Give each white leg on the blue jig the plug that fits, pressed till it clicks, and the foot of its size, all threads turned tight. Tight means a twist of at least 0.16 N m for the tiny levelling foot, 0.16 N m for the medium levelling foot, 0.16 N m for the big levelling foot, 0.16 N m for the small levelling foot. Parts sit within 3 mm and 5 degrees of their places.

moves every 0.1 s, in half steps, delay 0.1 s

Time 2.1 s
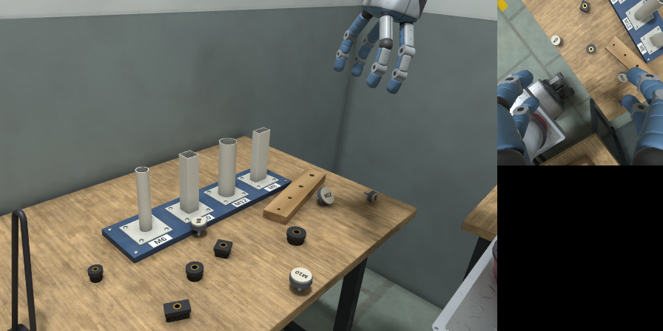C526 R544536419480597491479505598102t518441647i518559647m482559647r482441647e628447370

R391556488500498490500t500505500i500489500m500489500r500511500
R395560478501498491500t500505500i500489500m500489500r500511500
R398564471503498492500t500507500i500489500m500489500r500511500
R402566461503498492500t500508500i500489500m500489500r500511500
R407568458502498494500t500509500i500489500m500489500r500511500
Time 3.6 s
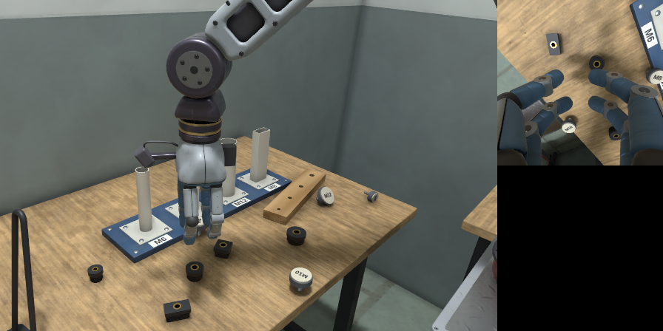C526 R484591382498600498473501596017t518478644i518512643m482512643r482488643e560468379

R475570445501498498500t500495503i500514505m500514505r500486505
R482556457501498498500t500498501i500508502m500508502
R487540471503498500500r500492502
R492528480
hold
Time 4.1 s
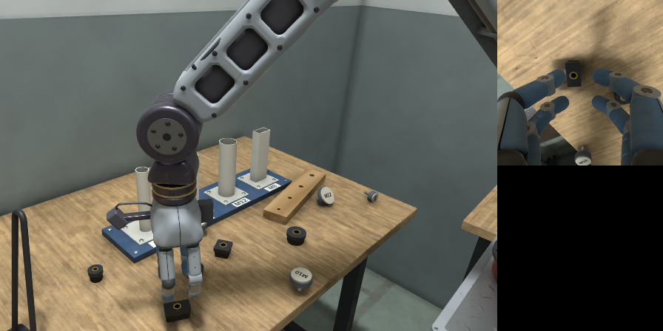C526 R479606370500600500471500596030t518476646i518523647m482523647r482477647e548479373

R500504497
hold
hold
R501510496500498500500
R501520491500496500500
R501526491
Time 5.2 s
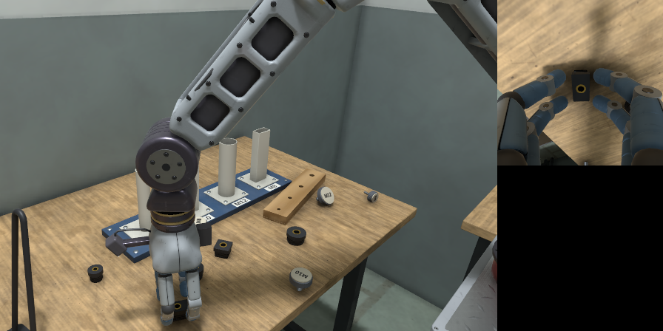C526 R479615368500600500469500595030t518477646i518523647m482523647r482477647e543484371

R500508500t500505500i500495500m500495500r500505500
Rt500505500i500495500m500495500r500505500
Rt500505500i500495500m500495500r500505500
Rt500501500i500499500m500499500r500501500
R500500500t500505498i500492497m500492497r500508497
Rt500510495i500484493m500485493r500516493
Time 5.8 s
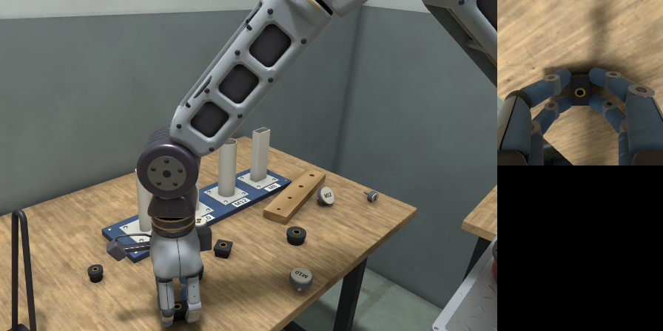C526 R479616368500600500469500595019t518483647i518518647m482518647r482482647e543485371

Rt500514494i500479491m500479491r500521491
hold
R500496500m500481492r500519492
R500480503499500502500i500481492
R504458508498498506500
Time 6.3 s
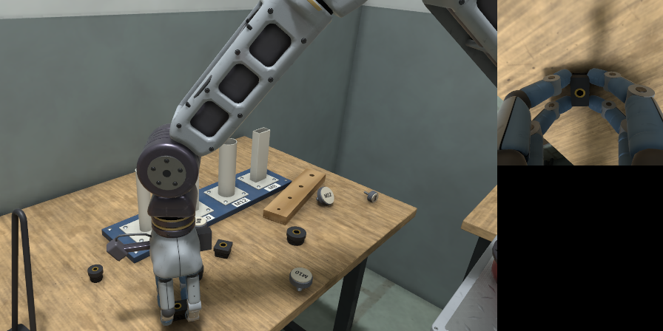C526 R479616368500600500469500595017t518484646i518516646m482516646r482483646e543485371

R512438531499496514500
R521430557502492524500
R530430581505490531500
R537434593509490536500
R540440602511490535500
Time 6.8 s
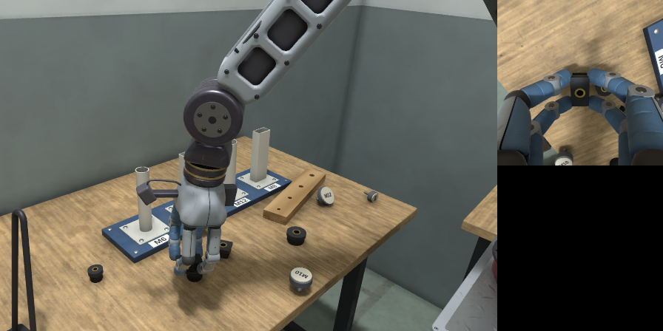C526 R484598384478597502464490593017t518484646i518516646m482516646r482483646e561468378

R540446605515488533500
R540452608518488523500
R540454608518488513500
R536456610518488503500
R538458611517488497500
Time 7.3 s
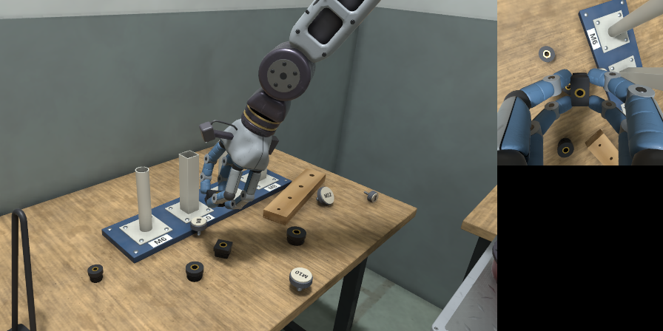C526 R493586409460591511458471586017t518484646i518516646m482516646r482483646e576459386

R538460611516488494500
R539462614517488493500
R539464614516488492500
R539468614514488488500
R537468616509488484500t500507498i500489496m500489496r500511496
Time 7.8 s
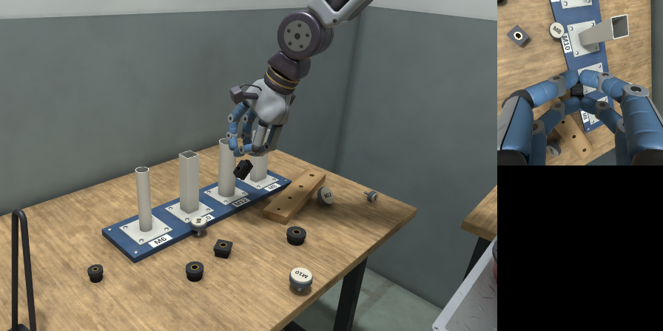C526 R502576438463591519447463576000t518492643i518505642m482506642r482494642e586456393

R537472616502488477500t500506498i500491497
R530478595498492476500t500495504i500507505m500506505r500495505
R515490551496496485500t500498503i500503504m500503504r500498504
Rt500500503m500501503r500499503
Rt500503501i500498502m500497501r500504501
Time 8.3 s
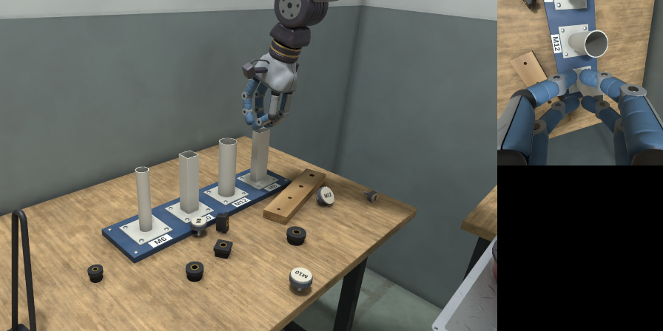C526 R510571460476595517437471572002t518490647i518508646m482509647r482491647e587458402

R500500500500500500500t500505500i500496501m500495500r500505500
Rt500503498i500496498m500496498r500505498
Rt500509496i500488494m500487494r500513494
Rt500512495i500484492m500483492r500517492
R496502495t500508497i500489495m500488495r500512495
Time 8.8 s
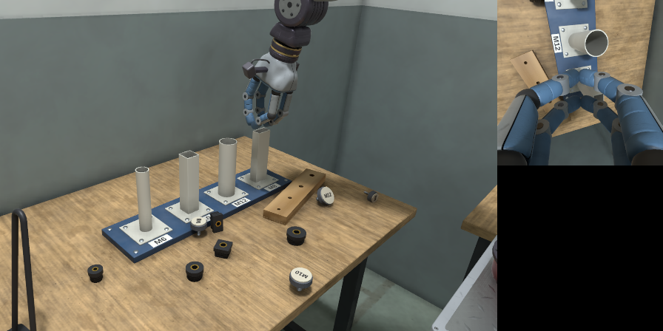C526 R510571460476595517437471572000t518494646i518505646m482506646r482494647e587458402

R486506475498504499500t500499499i500499498m500498498r500502498
R473518456495510496500t500487500i500512500m500512500r500488500
R461536438493516493500t500481500i500520501m500519500r500480500
R455556428491520489500
R455574426489524487500r500488500
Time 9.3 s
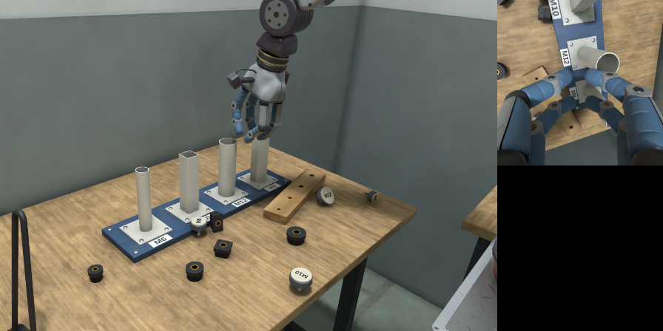C526 R503578448482597515443477579027t518478646i518521647m482520647r482480647e579461400

R457586430488528486500i500504500
R463588439489526487500
R469584448491524489500t500501500
R478574462493518493500
R484562474496512495500r500501500
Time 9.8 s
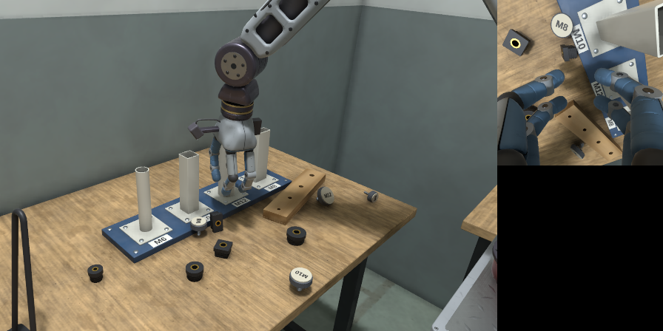C526 R494600433495600509460490591033t518476646i518525647m482525647r482475647e560473401

R492544487
R498530496498502499500
hold
hold
hold
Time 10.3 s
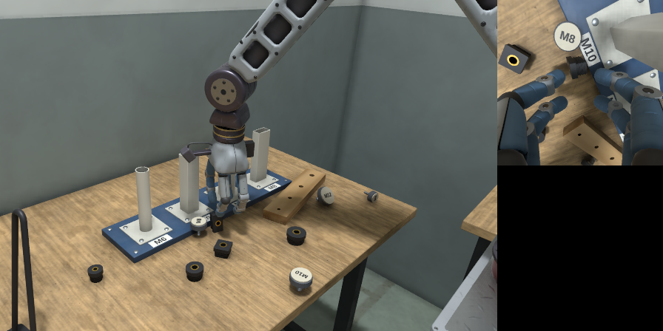C526 R493606431497600508462492592033t518476646i518525647m482525647r482476646e556476402

R500500500
R498504499
R498514499502496501500
R498522499502492501500
R498528499500494500500
R498526499t500502500i500497500m500497500r500502500
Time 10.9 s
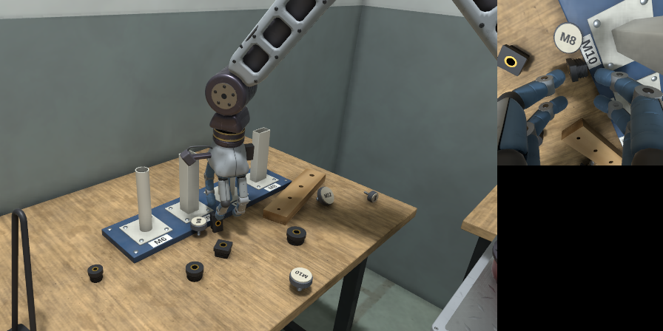C526 R493609431496600508459491591033t518476646i518525647m482525647r482476646e554478402

R500520500t500505500i500494500m500494500r500506500
R500512500t500509500m500491500r500509500
Rt500504500i500494500m500495500r500505500
R500502500t500505500i500494500m500495500r500505500
Rt500502499i500494498m500496499r500504499
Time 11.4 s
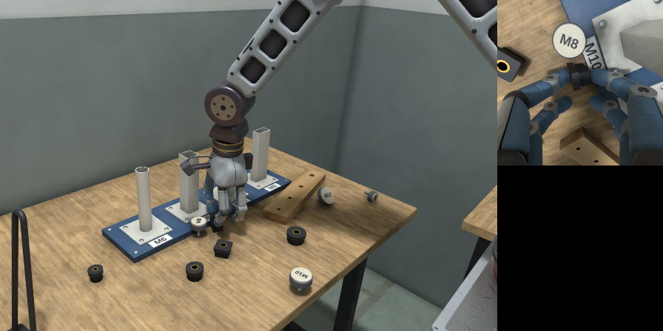C526 R493613431496600508459491591021t518482647i518520647m482518647r482483647e553480403

Rt500508497i500488495m500489496r500511496
Rt500513494i500481491m500483492r500517492
Rt500514494i500481492m500484493r500515493
Rt500515494m500489495r500511495
Rr500508497
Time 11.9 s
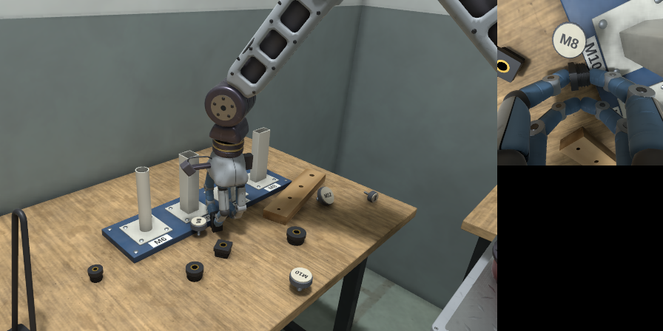C526 R493613431496600508459491591017t518483646i518516646m482506642r482494642e553480403

R500492500
R500470497500498500500i500481493
R502452487500492500500
R506446460500482500500
R511456429498470499500
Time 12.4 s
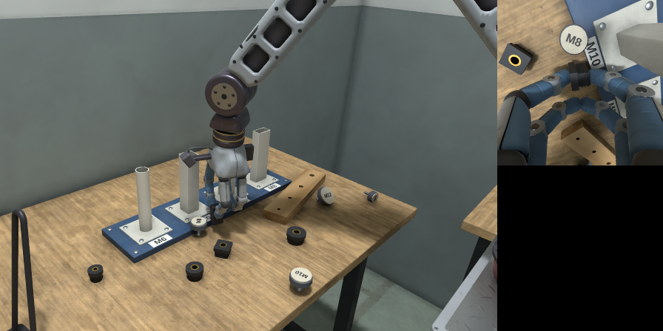C526 R493605428496600508453491588017t518484646i518516646m482506642r482494642e557475400

R517472401498460499500
R519490385498452499500
R520504376500446500500
R521514379500446500500
R520522386500452500500
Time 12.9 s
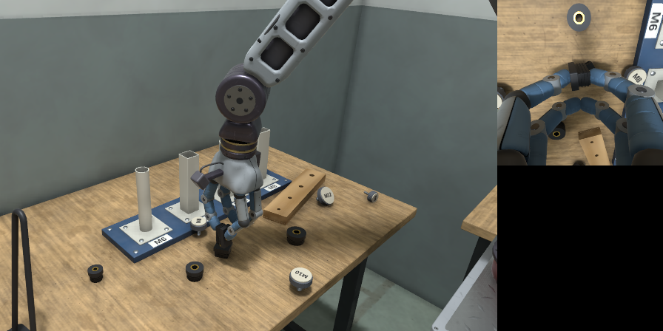C526 R498603399493600506421491561017t518484646i518516646m482506642r482494642e561468385

R517528401498460499500
R513534421497470500500
R508534444499480502500
R505532472500490500500
R501526491500496500500t500510497i500487496m500495498r500505498
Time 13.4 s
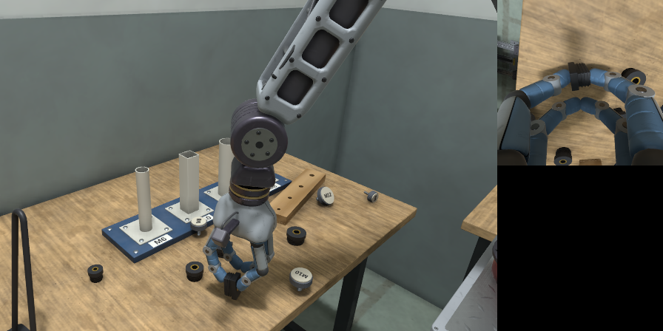C526 R501611381492600504409491540017t518484646i518516646m482506642r482494642e558470376

Rt500502499i500497499m500499499r500501499
R500504500t500499500i500501500m500501500r500499500
hold
Rt500499500m500501500r500499500
Ri500501500m500501500r500499500
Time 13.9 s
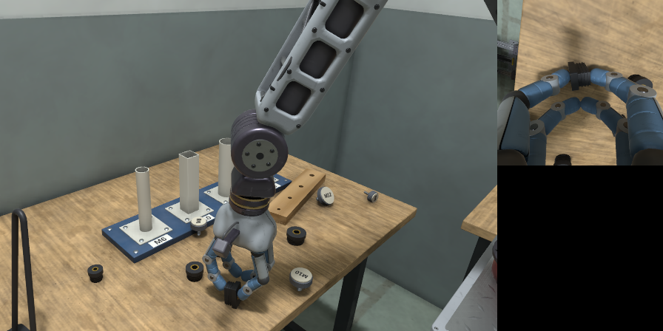C526 R501613381492600504409491539021t518482647i518518647m482508643r482493643e557471376

Rt500497499i500503499m500503500r500497500
Rt500494500i500506500m500510502r500489502
Rt500495500i500505500m500512503r500487503
Rt500498500i500503500m500511503r500488503
Ri500501500m500508502
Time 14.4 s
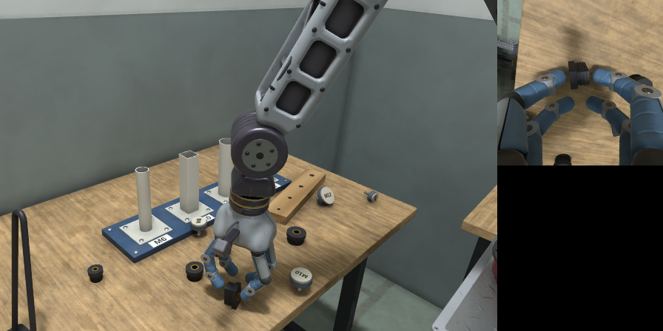C526 R501613381492600504409491539031t518476646i518523646m482517645r482483645e557471377

Rr500496501
hold
hold
hold
hold
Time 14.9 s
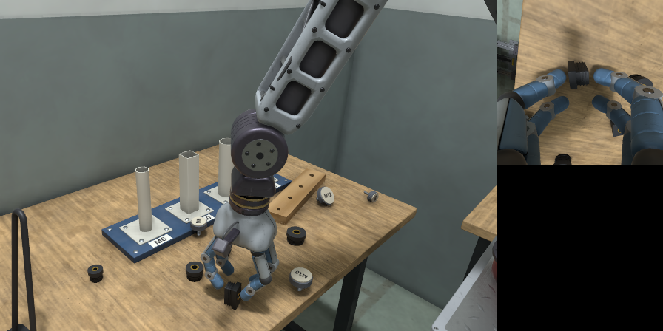C526 R501613381492600504409491539031t518477646i518524646m482523646r482477646e557471377

R500476500t500499500i500501500m500502500r500498500
R500454500500494500500
R503450500500464497500
R508466499502432494500
R511474495503412492500
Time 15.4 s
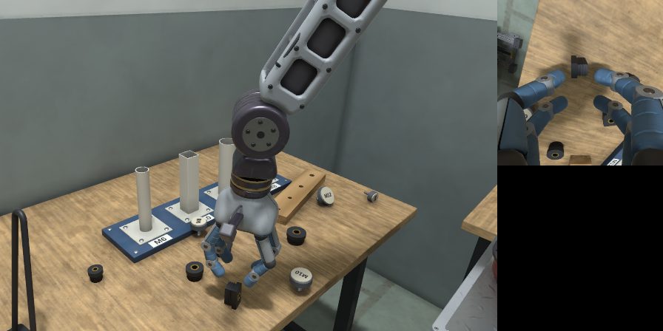C526 R502605381493600503403492524033t518476646i518524646m482524646r482476646e561467377

R513480489503404492500
R511490485503400492500
R510500483500402493500
R506510482500406493500
R504514484499412494500
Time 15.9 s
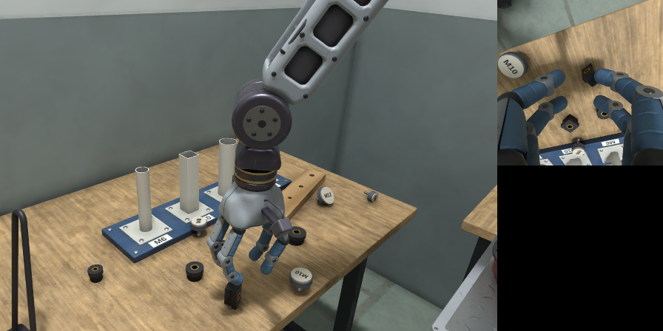C526 R505602377497600501418498443033t518476646i518524646m482525646r482476646e564465375

R503516485498424496500
R503514490498440496500
R500514493500458497500
R499510494500472500500
R500506497500486500500
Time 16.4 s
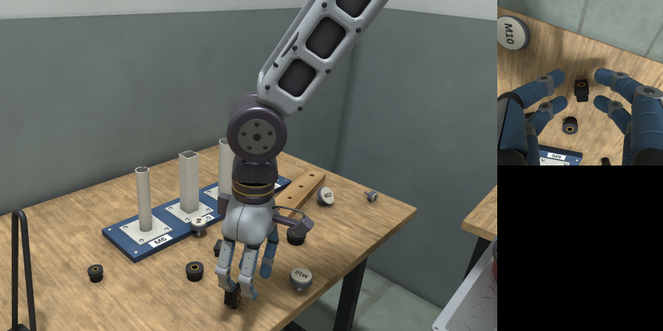C526 R505606374500600500460500408033t518476646i518524646m482525646r482476646e561467374

hold
hold
hold
R502510501500498500500
R502520501
R502528501500498500500
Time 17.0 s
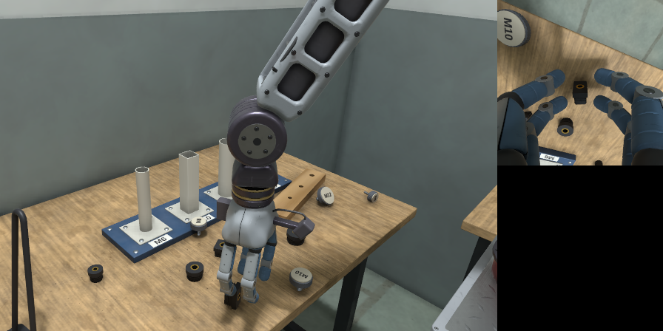C526 R506608374500600500465500406033t518476646i518524646m482525646r482476646e559469374

R502528501
R502528501
R500524500i500499500m500499500r500501500
R500518500t500504500i500495500m500496500r500504500
R498512499t500508500m500492500r500508500
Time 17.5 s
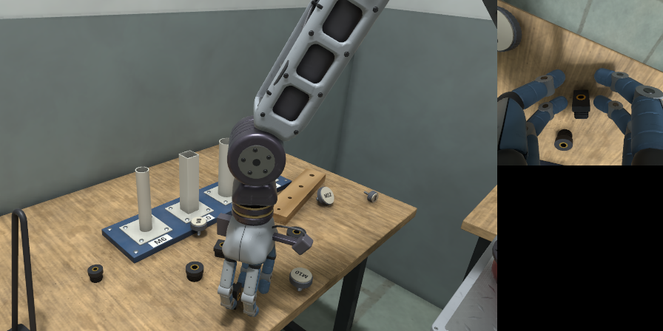C526 R506615374500600500465500406031t518476646i518523646m482524646r482476646e555472374

Rt500506500m500496500r500504500
Ri500496500m500496500r500504500
Rt500503500i500496500m500496500r500504500
Ri500496500
Ri500496499m500496499r500504499
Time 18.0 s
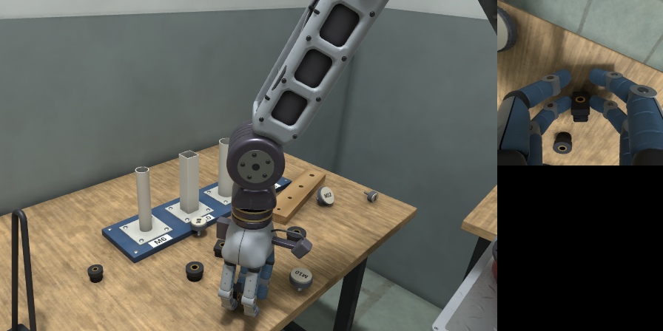C526 R506616374500600500465500406018t518483646i518518646m482518646r482482647e555473374

Rt500505498i500491496m500490496r500510496
Rt500510495i500485493m500483492r500517492
Rt500510495i500485493m500482492r500518492
Ri500491496
R502498501t500503499
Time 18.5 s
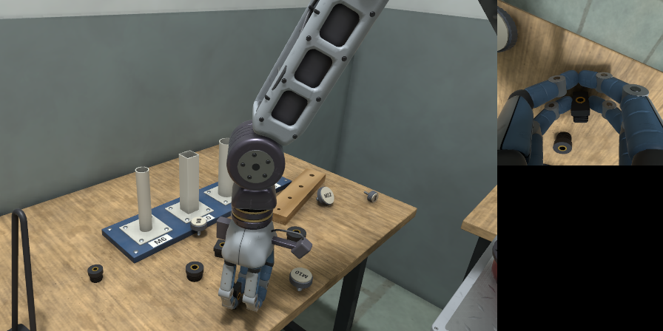C526 R506616374500600500465500406000t518492642i518505641m482516646r482484646e555473374

R500480503497502500500t500497502i500504502m500492497r500508497
R500458510495508504500t500492503i500510504m500498499r500502499
R503438534487520511500
R507432562481532516500t500499500i500501501m500491497r500510497
R510432586472544519500t500508497i500489496m500483494r500517494
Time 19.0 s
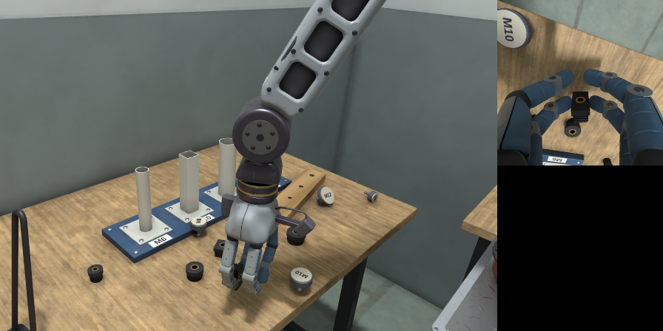C526 R506606379495600494457493410011t518485645i518513644m482518646r482483646e561468377

R509438597465550521500t500510496i500487494m500482493r500518493
R508444602459552520500i500490495
R509450597457550518500i500495498
R505458595455550514500t500497501i500505502m500492497r500508497
R507462593452548512500t500493503i500510504m500498500r500502500
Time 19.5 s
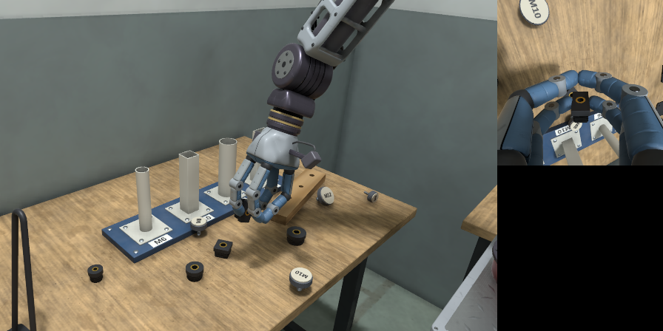C526 R508590405468589467426455450000t518492643i518505642m482517646r482484646e579460398

R506466591449546510500t500493503
R507466589447542509500t500499500i500501500m500491497r500509497
R507470589445540505500t500508497i500489495m500483493r500517493
R506472591443538501500t500509496i500487494m500482492r500519492
R506474591440534498500
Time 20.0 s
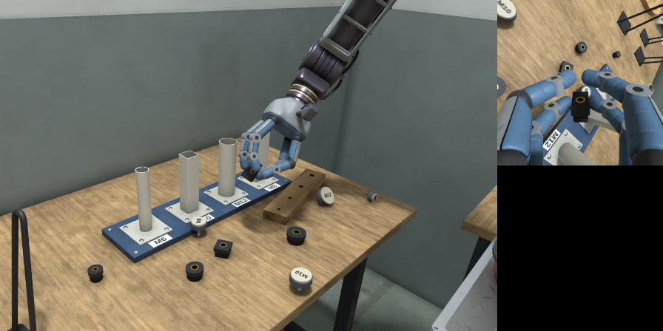C526 R509582426449568447420440501000t518491643i518507642m482516646r482483646e582465415

R508474592438530500500i500496498m500483493r500518493
R508476595437528499500t500497501i500504502m500492497r500509497
R507476596436524496500t500493503i500510504m500498500r500502499
R506480601433520494500t500493503
R507482603433516494500t500499500i500501500m500491497r500509496
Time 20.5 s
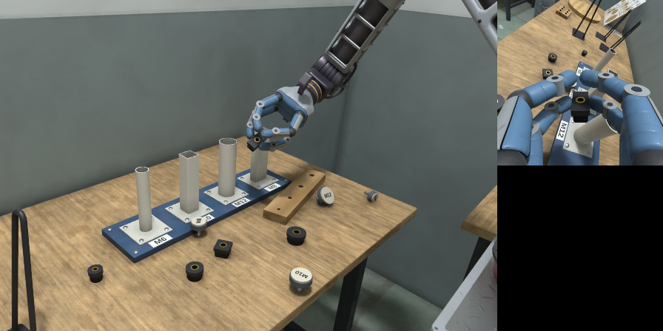C526 R510573453434532431425461554009t518487645i518512644m482518646r482483646e583483442

R507486606436512493500t500508496i500490495m500483493r500517493
R507490603443508493500t500509496i500487494m500482492r500518493
R504500590455504494500i500491496
R502508568465502497500
R501514543477502498500t500497502i500504503m500492498r500508498
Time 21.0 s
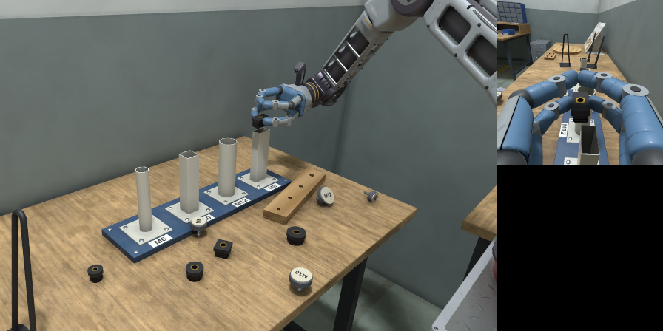C526 R512571477431503428428494569000t518492642i518505641m482516645r482484645e584505460

R499518522487502498500t500492504i500510505m500498500r500502500
R500512507t500493503i500510504
R500506503497500500500t500500499i500501500m500491497r500510497
R500500500t500508496i500489495m500483493r500517493
Rt500510496i500486494m500482492r500518492
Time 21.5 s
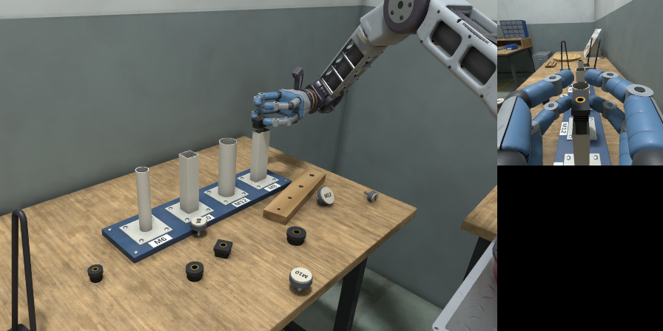C526 R512573480431499428428500569005t518489644i518510643m482517646r482484646e584510462

Rt500506498i500490496
Ri500495498r500517493
R502500501503500500500t500496502i500505502m500493498r500507498
R504502505t500493503i500510504m500498500r500502500
R507504507504500498500
R506506505t500500499i500501500m500490497r500509497
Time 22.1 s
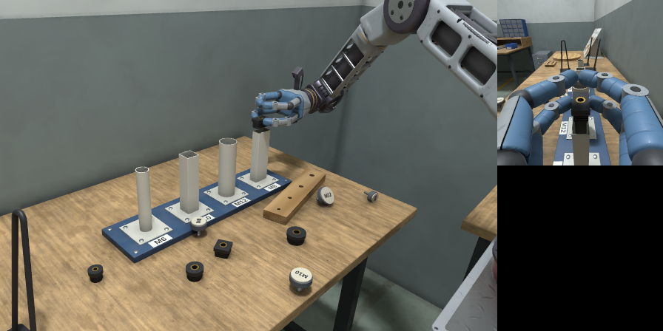C526 R512573480431500428428499569007t518488645i518510644m482518646r482483646e585510463

R505506504t500508497i500489495m500483493r500517493
R502510501t500509496i500487494m500481492r500518492
R500512500m500482492
R500512500i500495498
R500510500t500496501i500504502m500492497r500508497
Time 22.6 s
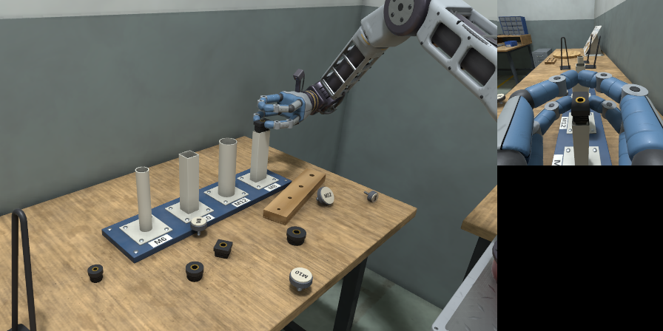C526 R513575481431501428428499569000t518492643i518505641m482516646r482484646e585511463

Rt500492503i500510504m500498499r500502499
hold
Rt500500501i500501500m500491497r500510497
Rt500508496i500489495m500483493r500517493
R500502500t500510496i500487494m500482493r500518493
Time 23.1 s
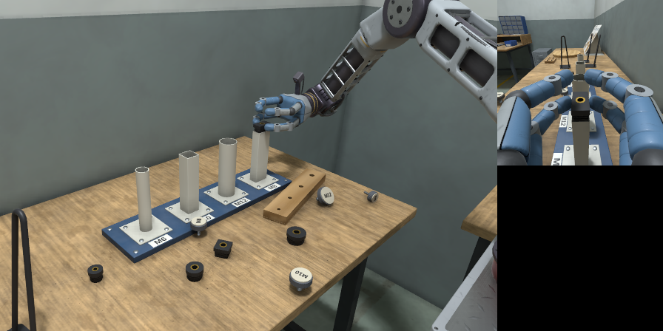C526 R513577481431501428428499569011t518486645i518513645m482517646r482483646e585512463

R500504500
R500504500t500501499i500497499m500485494r500515494
R500502500t500493502i500508502m500495498r500505498
R500502500t500483504i500519505m500507501r500493501
Rt500481504i500523505m500511501r500489501
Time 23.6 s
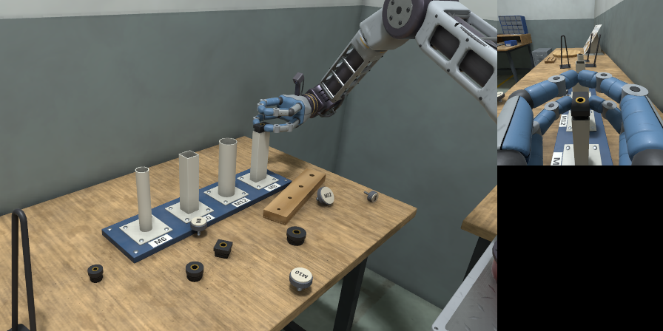C526 R513577481431501428428499569000t518491643i518505642m482517646r482484646e585512464

Rm500512501r500488501
hold
Rm500503500r500497500
Ri500501500
hold
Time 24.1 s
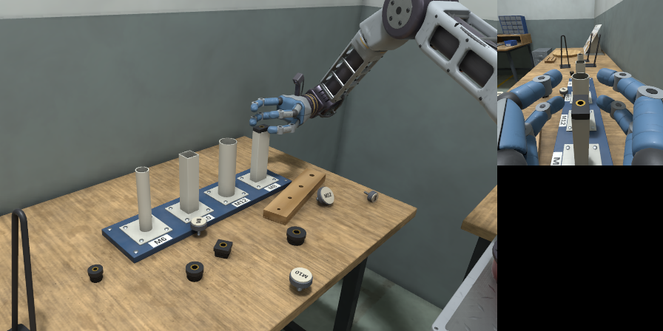C526 R513578481431501428428499569040t518472647i518528646m482528646r482472647e585512464

hold
R500498500
hold
R500488500501498498500
R500472500502498497500
R499464502510494493500
R499474502519486484500
